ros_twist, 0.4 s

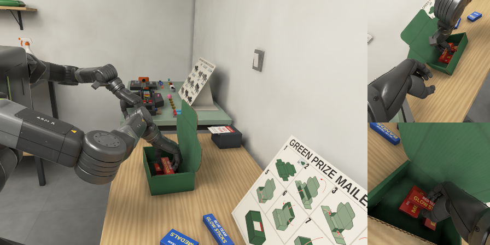R 539 -5 824, 0 0 -100, 100 0 0, 25, tips 15 25 124, 21 65 126, 4 65 125, -12 65 122, -27 62 109. L 431 190 941, 12 -8 -99, -81 57 -15, 22, tips 15 -29 124, 21 -65 125, 4 -65 125, -12 -65 121, -28 -67 109. Base. Camera 354 -852 1325, 26 90 -35, 97 -26 4

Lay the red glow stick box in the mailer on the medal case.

right_twist: {linear: {x: -0.001, y: -0.001, z: -0.006}, angular: {x: 0.00, y: 0.00, z: 0.00}}
right_gripper: {position: 0.010}
right_thumb: {thumb_x: 0.000, thumb_y: 0.000, thumb_z: 0.000}
right_index: {index_x: 0.000, index_y: 0.000, index_z: 0.000}
right_middle: {middle_x: 0.000, middle_y: 0.000, middle_z: 0.000}
right_ring: {ring_x: 0.000, ring_y: 0.000, ring_z: 0.000}
right_little: {little_x: 0.000, little_y: 0.000, little_z: 0.000}
left_twist: {linear: {x: 0.000, y: 0.000, z: 0.000}, angular: {x: 0.00, y: 0.00, z: 0.00}}
left_gripper: {position: 0.022}
left_thumb: {thumb_x: 0.000, thumb_y: 0.000, thumb_z: 0.000}
left_index: {index_x: 0.000, index_y: 0.000, index_z: 0.000}
left_middle: {middle_x: 0.000, middle_y: 0.000, middle_z: 0.000}
left_ring: {ring_x: 0.000, ring_y: 0.000, ring_z: 0.000}
left_little: {little_x: 0.000, little_y: 0.000, little_z: 0.000}
cmd_vel: {linear: {x: 0.000, y: 0.000}, angular: {z: 0.000}}
